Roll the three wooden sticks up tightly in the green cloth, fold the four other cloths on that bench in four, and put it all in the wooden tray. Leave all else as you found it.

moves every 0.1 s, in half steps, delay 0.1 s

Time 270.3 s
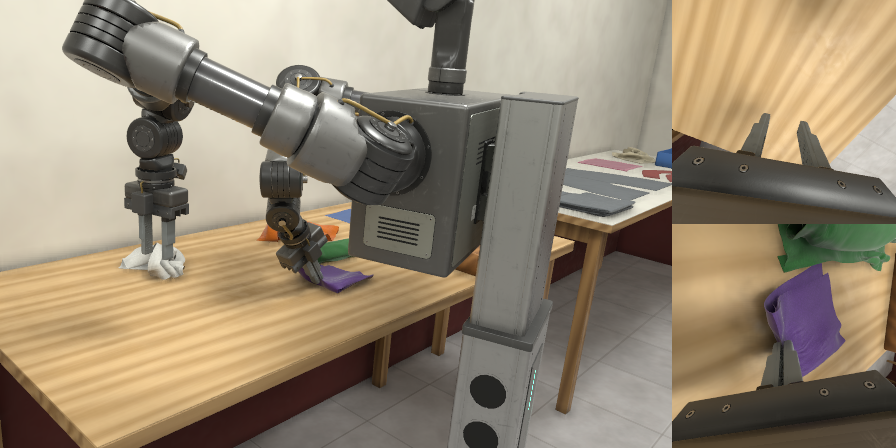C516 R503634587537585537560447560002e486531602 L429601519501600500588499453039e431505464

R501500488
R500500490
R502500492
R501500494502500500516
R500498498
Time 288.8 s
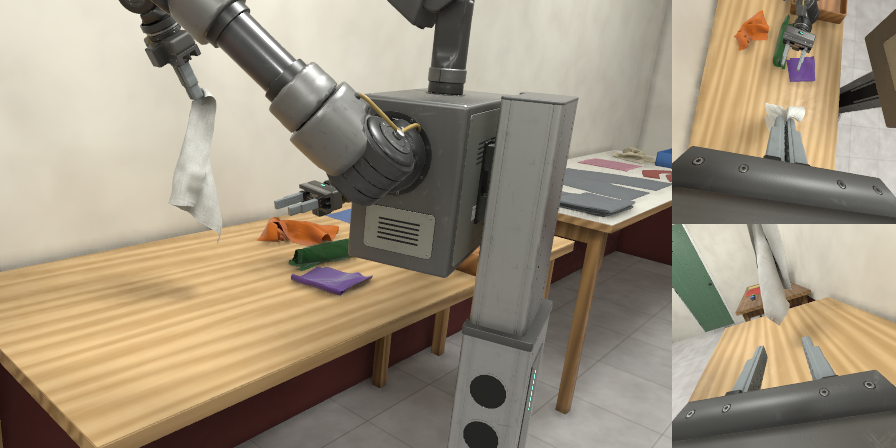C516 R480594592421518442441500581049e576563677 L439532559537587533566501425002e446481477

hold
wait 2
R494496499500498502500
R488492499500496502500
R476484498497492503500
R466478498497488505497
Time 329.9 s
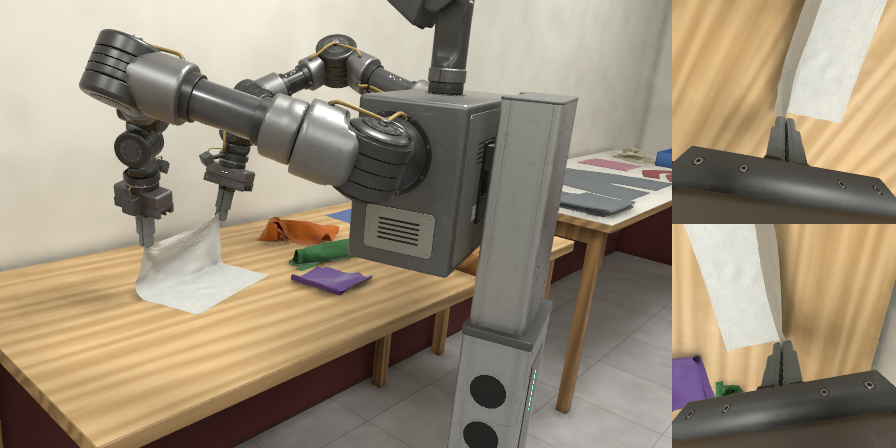C516 R443609609482598489410488542002e507512639 L415608553498598520590510458002e428517482

R523510491506498510500 L526508488504498509500
R523512491506498510500 L526510488504498509500
R521512491506498510500 L525512490504498509500
R521514489506498510500 L525512490503498511500
R521514491506500510500 L523512489502498511500
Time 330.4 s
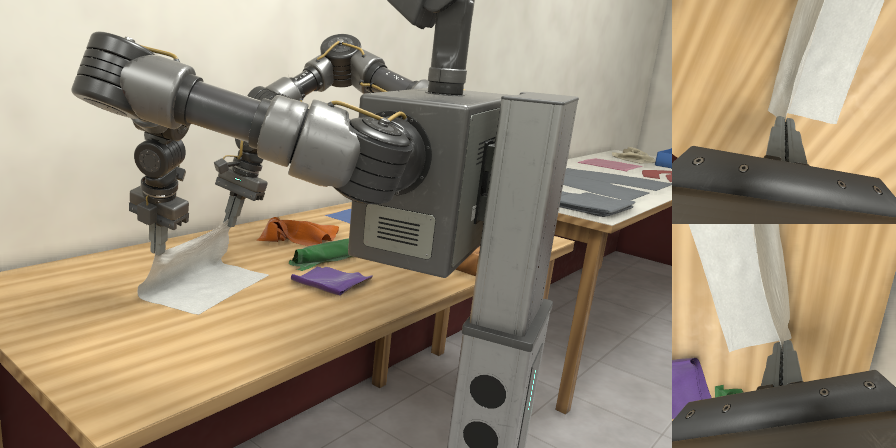C516 R448611606474596494411478540002e509512642 L421610550490597523590519460002e427518478

R521514491506500510500 L523514489502498511500
R520514493506500510500 L523514489502498511500
R520514493508500508500 L523514489503498511500
R521514491508500508500 L523514491503498511500e502500511
R519516490506500510500 L523516491503498511500
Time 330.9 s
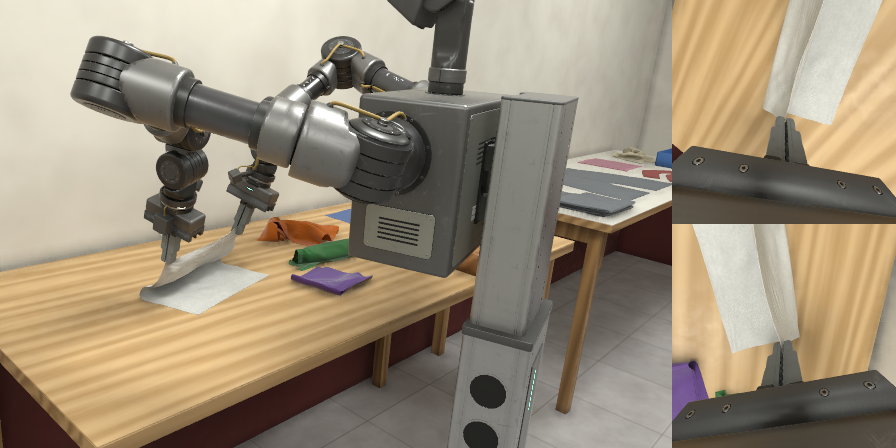C516 R453615604466594499413469538002e509513643 L427614548480595525588529462002e427520478

R518520492506500510500 L523516491501500513500
R518520494506500510500e492522500 L520518493501500513500
R516520494506500508500e491528502 L518520494503498511500
R514520493506500508500e491530502 L516522494503498511500
R514522493506502510500 L518524492502500511500
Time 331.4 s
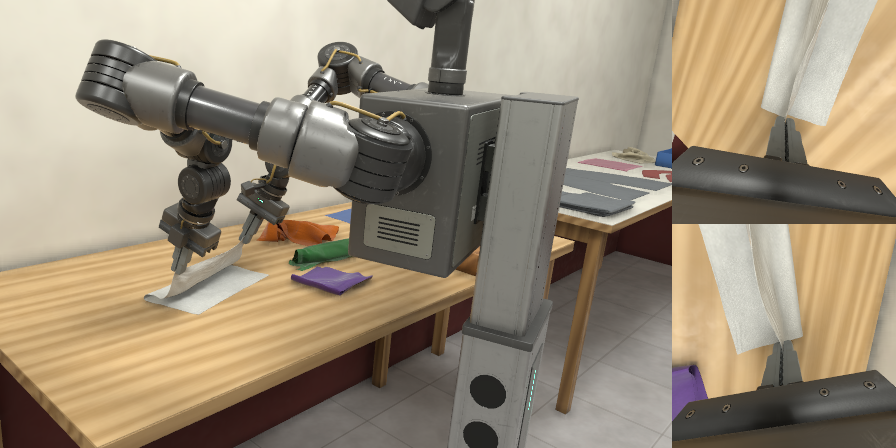C516 R458619602458591504416460536002e508517643 L432618546470591527585539464002e427521482

R516520492506500510500 L518524492502500511500
R516520494506500510500 L518522494503498511500
R516522494506500508500 L516522494503498511500
R514524495506502508500 L514524493502500511500
R512524495504502507500e487534493 L514526493502500511500
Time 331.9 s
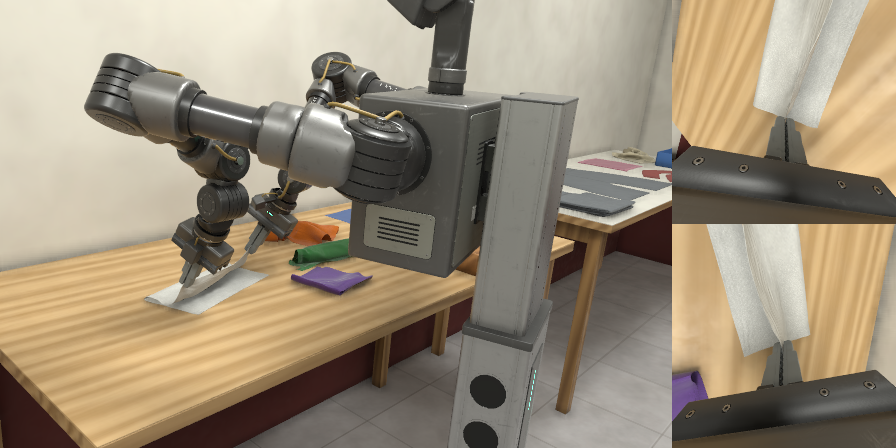C516 R462625601452587509419452534002e505523641 L437624544461587529581547466002e427527490

R510524494504500507500e492544500 L512528495502498509500
R509526496503500505500e492544500 L511526497502498507500
R509524496503500505500e491536496 L509526496501500506500
R509522496503502505500 L509524496501500506500
R507518496 L507520496
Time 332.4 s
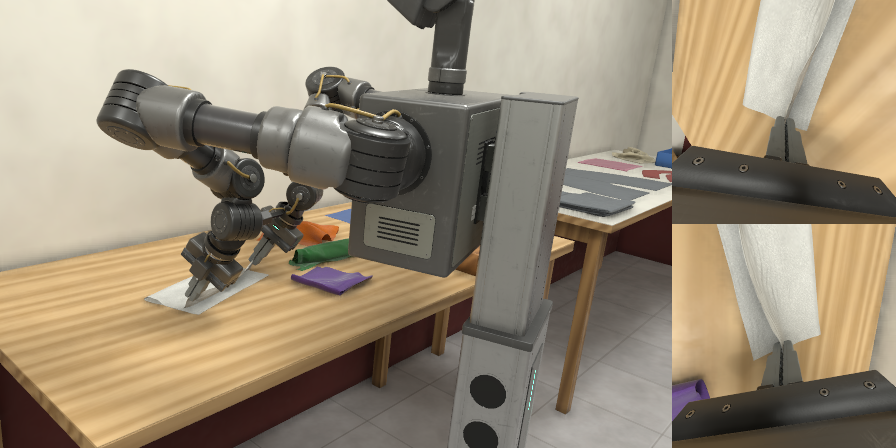C516 R464632599447584512422446533002e502534639 L440631543454584530577554467002e429534499

R505514497503500503500 L507516498501498504500
R502510499 L504510499
R502506500e501520506 L502506499
hold
hold
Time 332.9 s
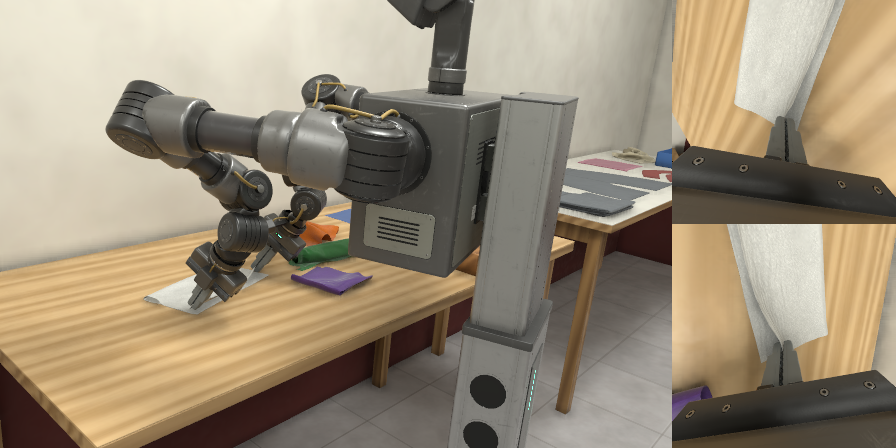C516 R465634599445583514423444532002e501537639 L441634542452583530576556468002e430537503

L500500500
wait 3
R502500499 L502500500
R505500497 L502500499
R509500496
R510500494 L505500497
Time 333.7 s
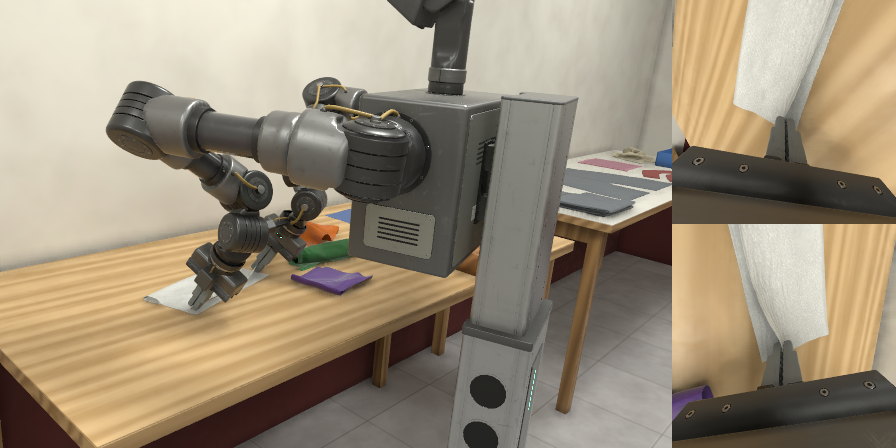C516 R466634599445583514424444532002e501538639 L441635542452583530577556468002e430537503

R510502494
R507502496 L504502499
R507500498
R505500497 L500500498
R504500499500500500516 L500498498500500502516
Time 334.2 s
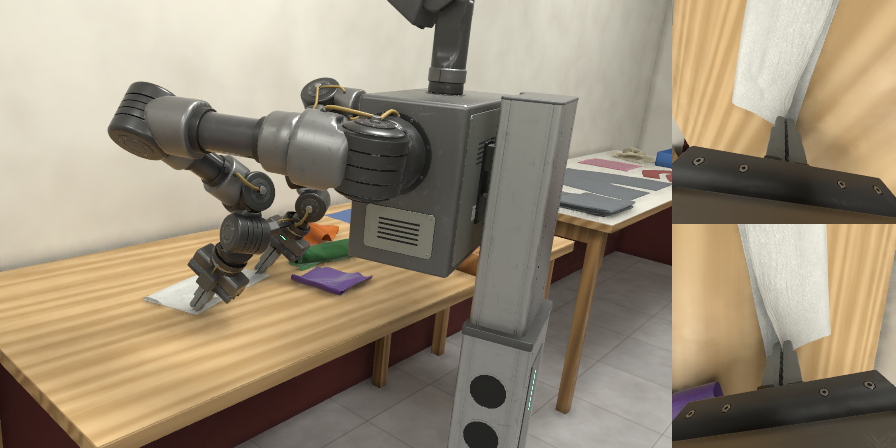C516 R468635597445583514424444532002e500538637 L442635541452583530577556468002e430537504

R502498499
R502496500 L502496500
R500494500 L502494500
R502494499 L502492499
R504486499 L502486499
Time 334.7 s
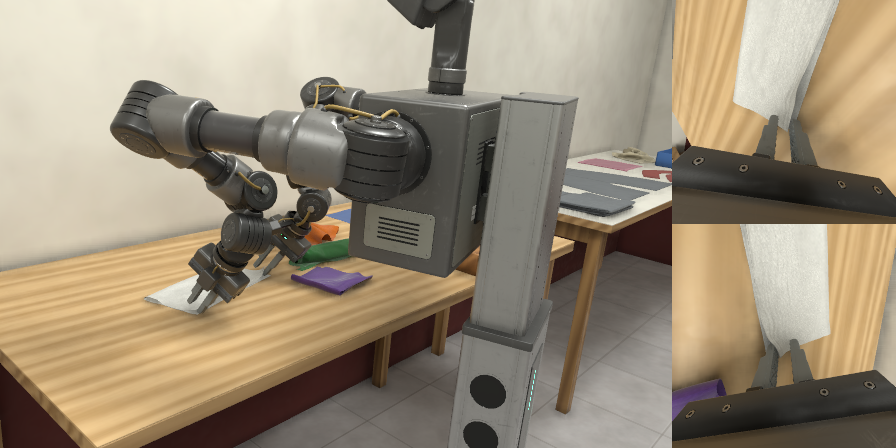C516 R468634597445583514424444532018e500537637 L442634541452582530576556468018e431537505

R507480498 L505482497
R509480498 L505482495
R513486499500502500507 L506486491500500500505
R523482499 L510486486
R531474499500502500513 L513482481500500500511
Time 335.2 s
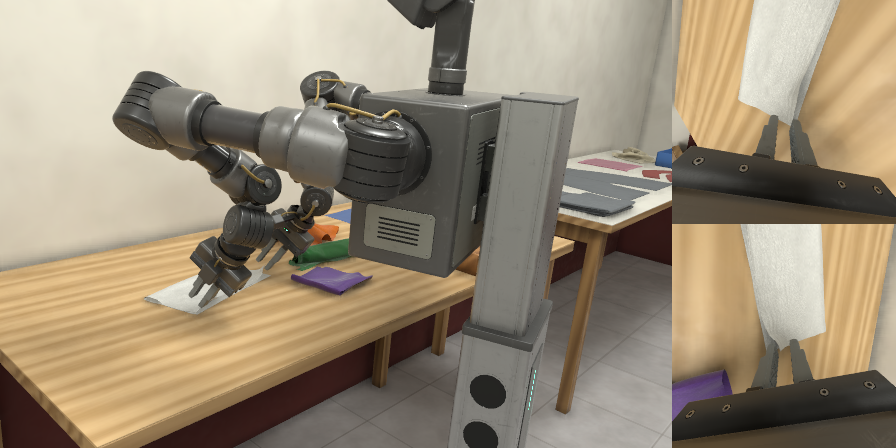C516 R470630597445583514424444533018e499534636 L443631540452582530576556468018e432533507

R533466502497506497500 L516474477500500498500e512466517
R528462505491514494500 L517470473499498496500e513454514
R513468507486522490500 L508470475498496489500e495450468
R496476507480526489500 L499472479498492483504e473458415
R485480509479528487500 L489474485499490477500
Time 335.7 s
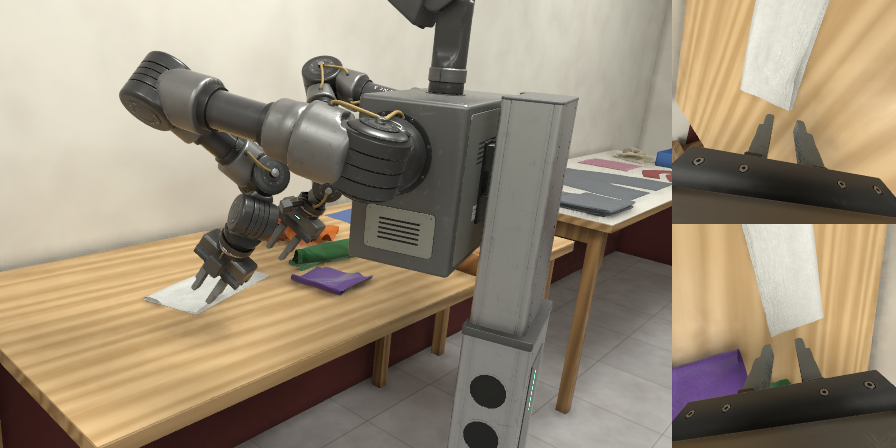C516 R477623598450585514425449542031e500524635 L447624535454584529578554468029e433524508

R484480508481528487503 L484476490498490475500
R485480509481528487500 L483478494498490475500
R485480509479528487504 L485478494498492475500
R485480511479528487500e528480527 L485478494500492475500
R487480511481528487500 L483478494500490475504
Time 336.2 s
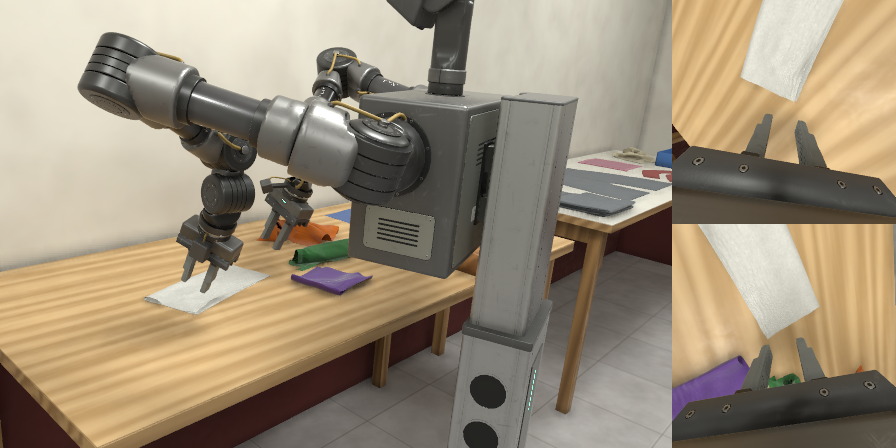C516 R473618600463592509434467567035e508519644 L443618532470592524590536475033e427518481

R485480509481528487500 L483480494498490475500
R485480509481530487500 L485480494498490475500
R485482509480528489503 L485480494499490477500
R489484510482524489500 L487482495499492479500
R490488506486520490500 L489486495498494483500
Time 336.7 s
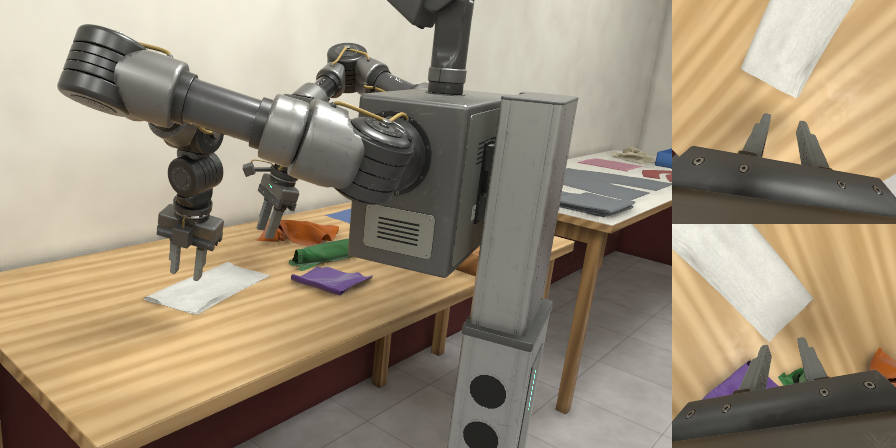C516 R469613603475597500451487586038e513516649 L439613530489597522597515483037e427516465

R493490504489516493500 L491488496499494485500
R495494503493510496500 L494492499500496490500
R497496503495506497500 L496494499499498494500
hold
R500498502500502500500
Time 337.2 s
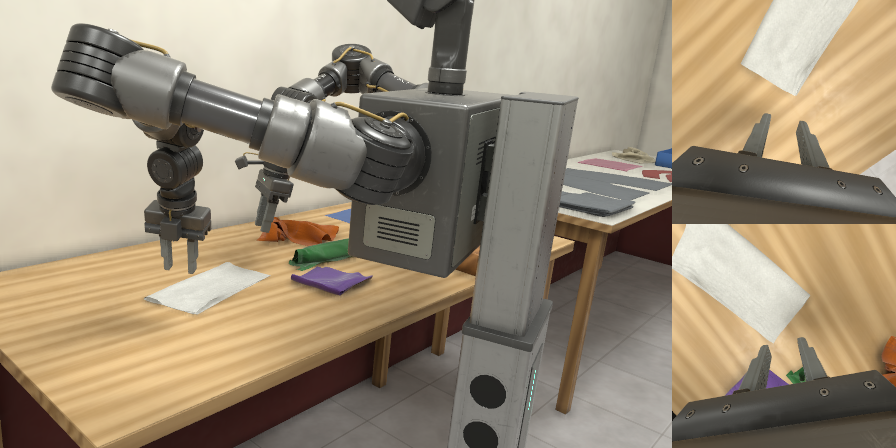C516 R468610604480598494461498592038e516516651 L437610529499598521599504487037e428516461

hold
hold
R500500498
R499502498500502500500
R495504495500504498500
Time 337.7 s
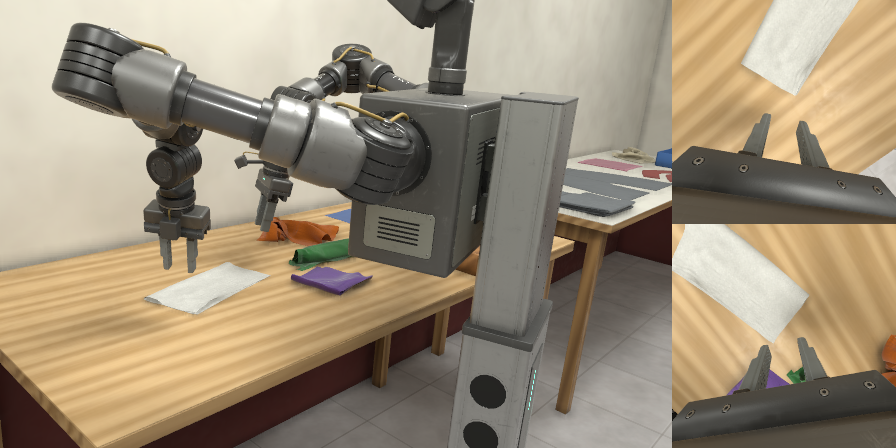C516 R468610604480598494462498593038e516516651 L437610529499598521599504487037e428516461

R487506486499512498500
R477510476499520496500
R469514468498528493500
R464516462498534491500
R460518459498536491500
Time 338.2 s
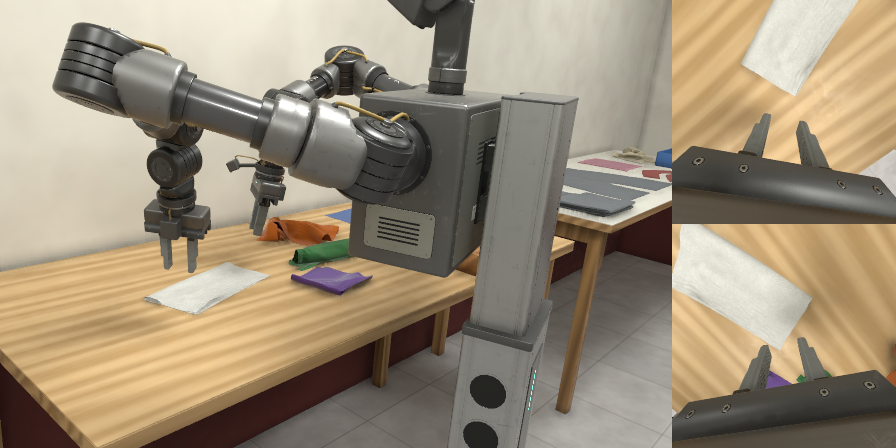C516 R462613599483598496478500597038e508519644 L437610529499598521599504487037e428516461

R459520457498536491500
R461520458498536491500
R460518459498538491500
R460518459498538491500
R460520459498538491500e464520438
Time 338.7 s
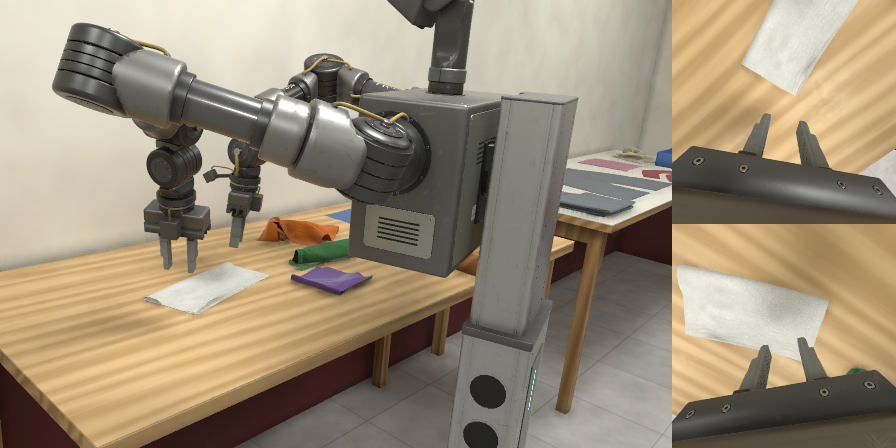C516 R453617589490599498507503600038e498523632 L437610529499598521599504487037e428516461

R463526458498536491503
R467534457500536492500
R475542459500532492500
R480546464502526492500
R485546476501518494500
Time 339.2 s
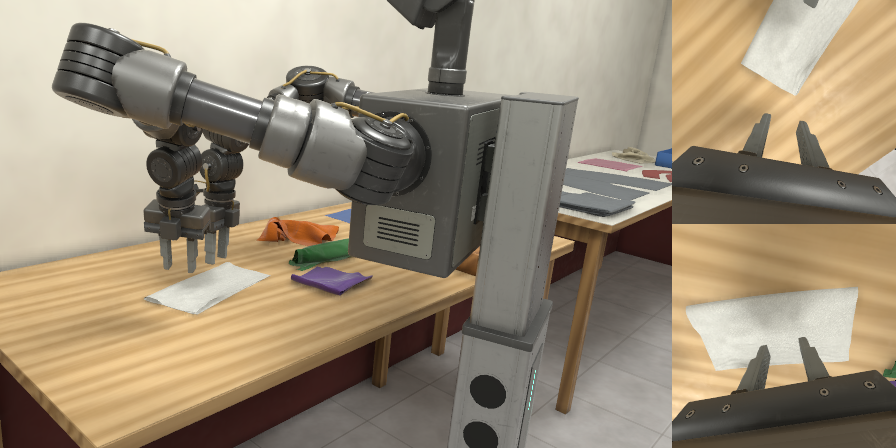C516 R445625578497600499538502593041e490531615 L437610529499598521599504487037e428516461

R493542486500510498500
R497532495500504500500
R500520500 L502500500
R500512500
R500506500
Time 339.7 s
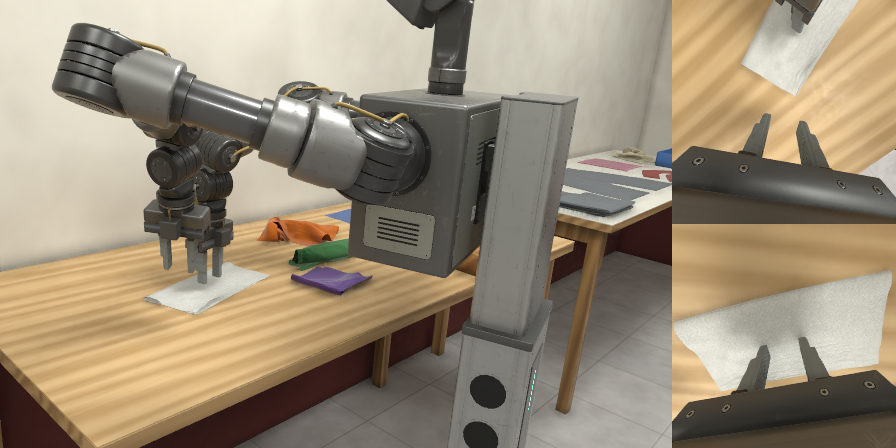C516 R443634575500600500546500589041e487539609 L437610529499598521599504487037e428516461

R500504500
R500508500
R500510500
R500512500
R500510500
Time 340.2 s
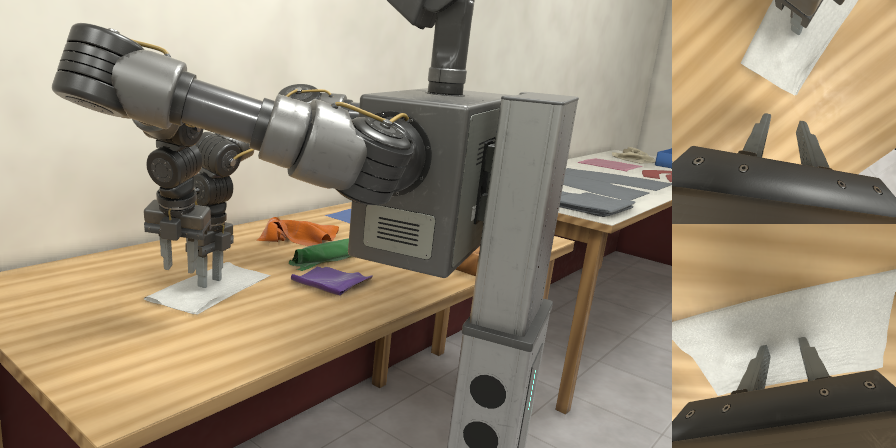C516 R443636575500600500546500589041e487541608 L437610529499598521599504487037e428516461

R502510500
R502506500500502500497
R500504500
R500504500500500500500
R502504500500500500509
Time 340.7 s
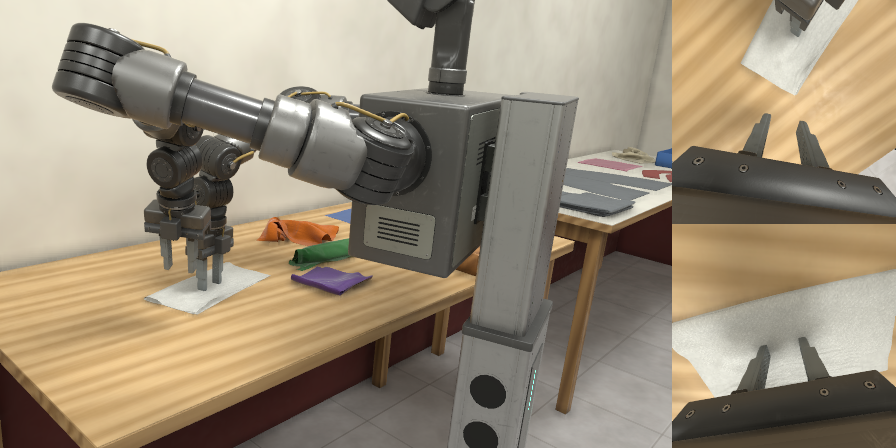C516 R443638575500600500546500589041e487542608 L437610529499598521599504487037e428516461

R500504500500500500500
hold
R500504500500500500494
hold
hold
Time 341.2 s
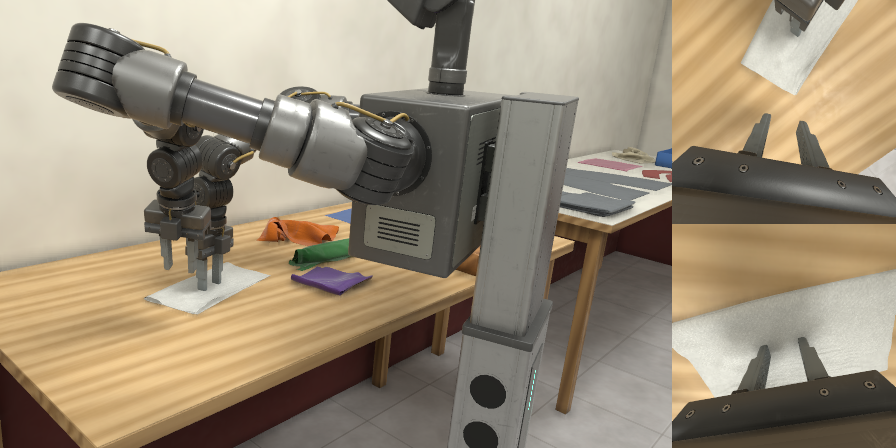C516 R443638575500600500546500589040e487542608 L437610529499598521599504487037e428516461

hold
R502504500500500500493
hold
hold
hold
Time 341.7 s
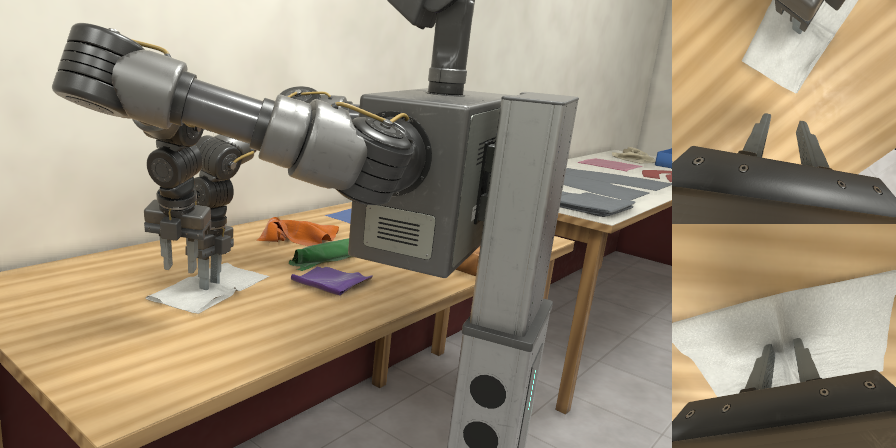C516 R443638575500600500546500589028e487542608 L437610529499598521599504487037e428516461

R500504502500500500494
hold
hold
hold
R502504500500500498494
hold
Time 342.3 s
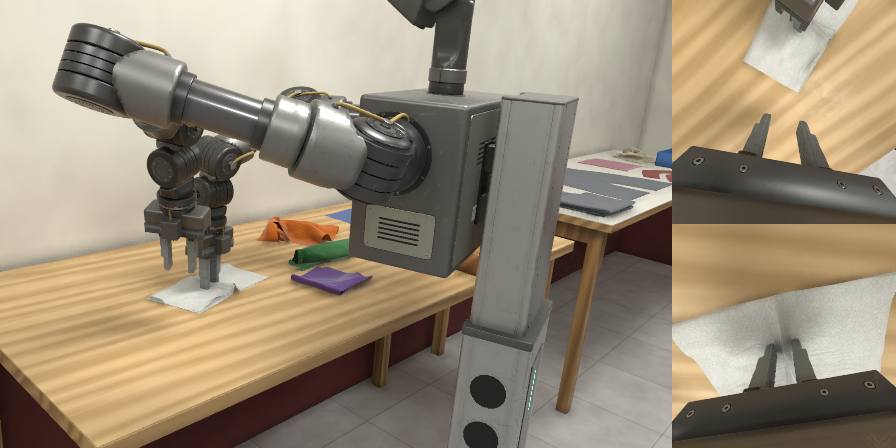C516 R443638575500600500546500589017e487542608 L437610529499598521599504487037e428516461

hold
hold
R501504502500500500494
hold
hold
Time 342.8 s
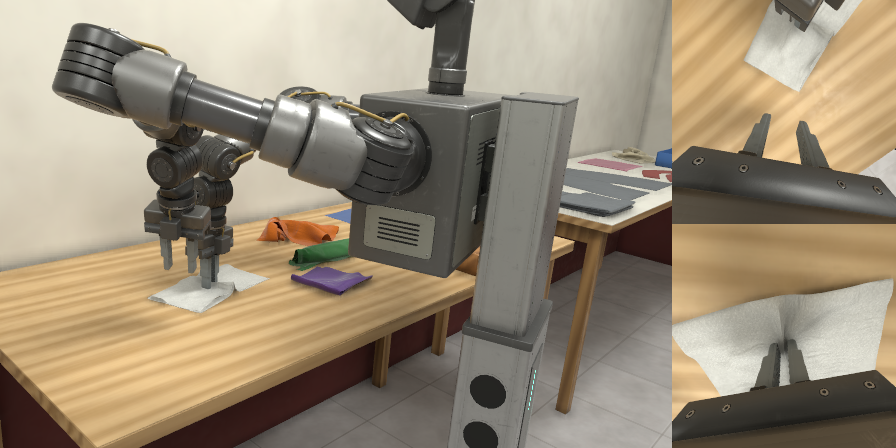C516 R443638575500600500546500589012e487542608 L437610529499598521599504487037e428516461

hold
R502504500500500500495
hold
hold
hold
R500504502500500500495
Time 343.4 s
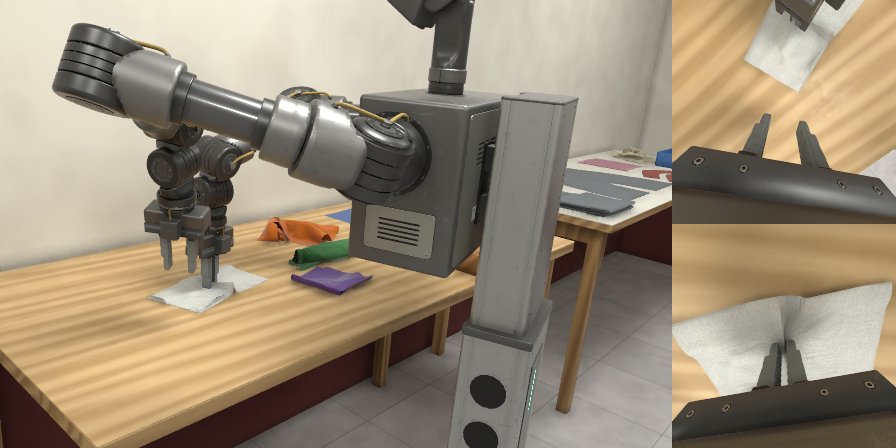C516 R443638575500600500546500589009e487542608 L437610529499598521599504487037e428516461

R500504502500500500495
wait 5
R502502500
R502500500
R500498500
hold
R500496500
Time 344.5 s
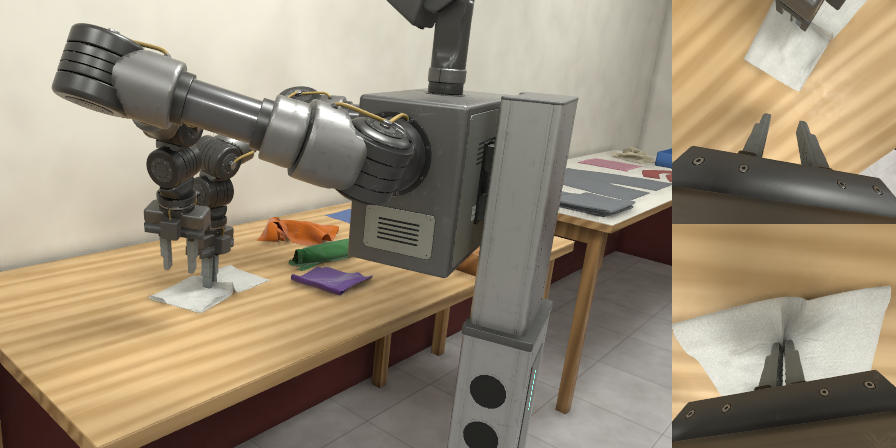C516 R443637575500600500546500589006e487542608 L437610529499598521599504487037e428516461

hold
hold
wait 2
R500496500
R500490500
R502478500
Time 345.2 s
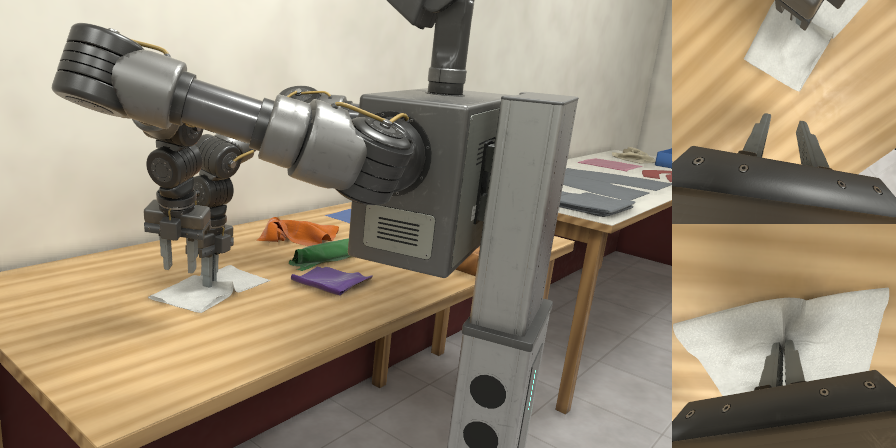C516 R443636575500600500546500589006e487541608 L437610529499598521599504487037e428516461

R502468500
R500458500
R500454500
R500452500
R500452500
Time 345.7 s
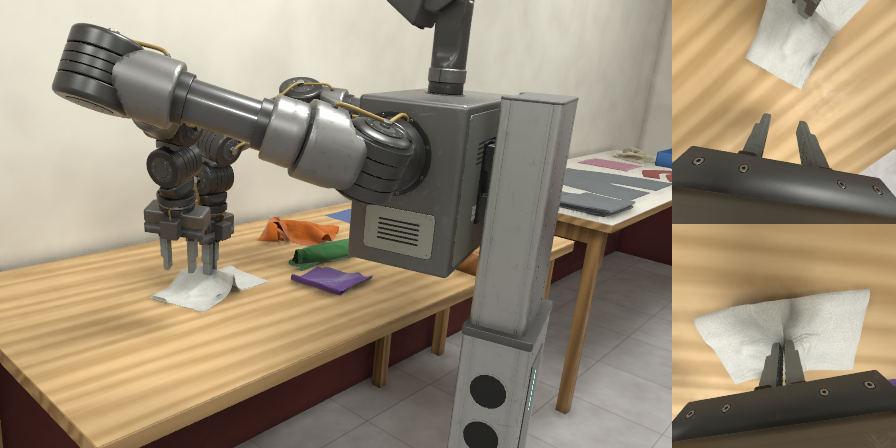C516 R443629575500600500546500589006e487536610 L437610529499598521599504487037e428516461

R502452500500500498500
R500452500
R500452500e505460497
R500452500e507454498
R500452500e509448496
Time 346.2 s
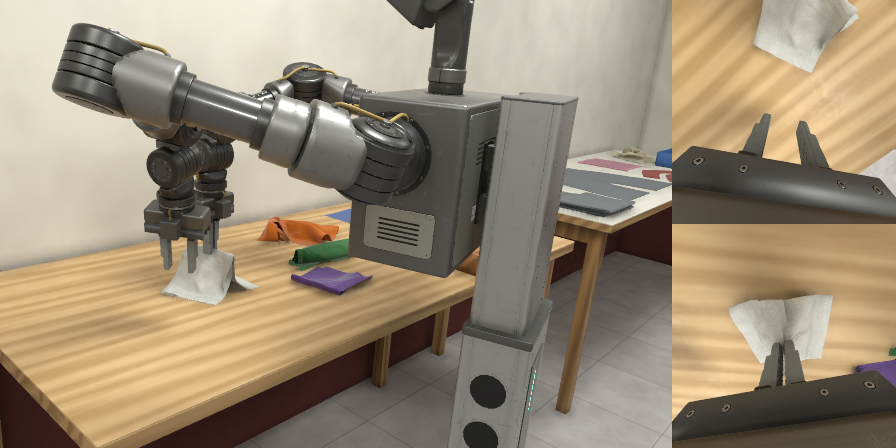C516 R443616575500600500546500589006e488527610 L437610529499598521599504487037e428516461

R500452500e509456496
R502456500e509464498
R502460500
R500466500
R500472500
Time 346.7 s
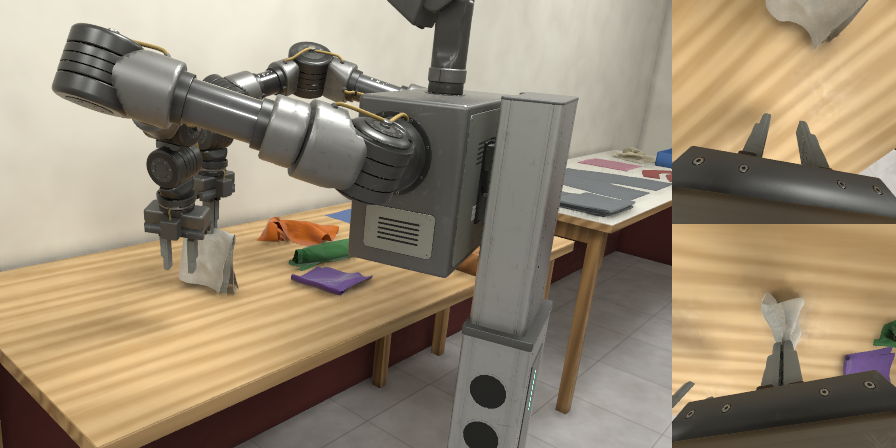C516 R443605575500600500546500589002e490517609 L437610529499598521599504487037e428516461

R500480500
R500488500e505484497
hold
hold
hold
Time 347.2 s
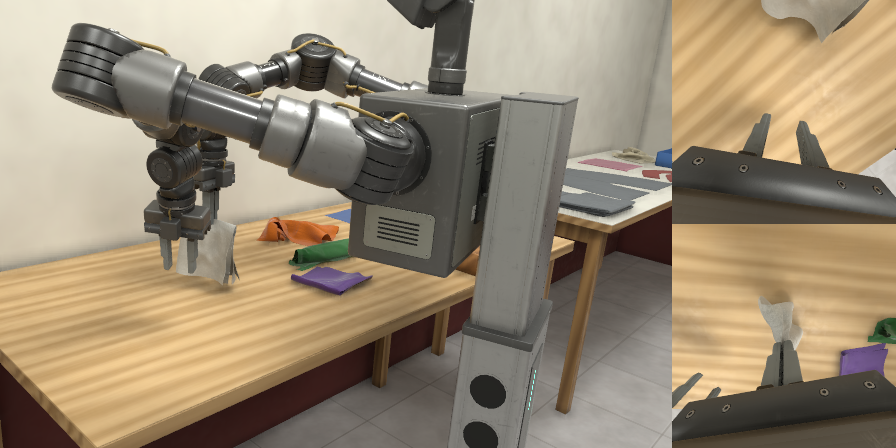C516 R443600575500600500546500589002e491513608 L437610529499598521599504487037e428516461

hold
hold
hold
hold
hold
